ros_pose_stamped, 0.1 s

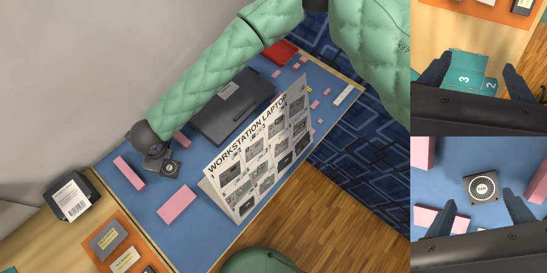R 681 -69 76, 0 0 -100, 51 -86 0, 72. L 549 337 146, 0 0 -100, -100 0 0, 80. Base. Camera 401 -6 793, 31 -29 -90, -71 -70 -2
right_pose: {position: {x: 0.6813, y: -0.0686, z: 0.0761}, orientation: {x: 0.964, y: 0.265, z: 0.000, w: 0.002}}
right_gripper: {position: 0.0720}
left_pose: {position: {x: 0.5485, y: 0.3375, z: 0.1458}, orientation: {x: 0.707, y: -0.708, z: 0.001, w: 0.001}}
left_gripper: {position: 0.0800}
base: {forward: 0.0000, left: 0.0000, turn_left: 0.000}

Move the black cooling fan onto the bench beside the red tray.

right_pose: {position: {x: 0.6817, y: -0.0691, z: 0.0729}, orientation: {x: 0.964, y: 0.265, z: -0.001, w: 0.002}}
left_pose: {position: {x: 0.5487, y: 0.3375, z: 0.1459}, orientation: {x: 0.707, y: -0.708, z: 0.001, w: 0.001}}
base: {forward: 0.0000, left: -0.0001, turn_left: 0.000}
